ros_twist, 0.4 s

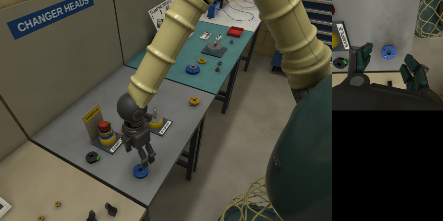R 642 -12 97, -1 0 -100, -78 62 1, 82. Camera 481 426 755, 11 -71 -70, -99 -15 0

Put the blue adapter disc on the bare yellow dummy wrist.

twist: {linear: {x: 0.005, y: 0.030, z: -0.081}, angular: {x: 0.00, y: 0.00, z: 0.20}}
gripper: {position: 0.082}
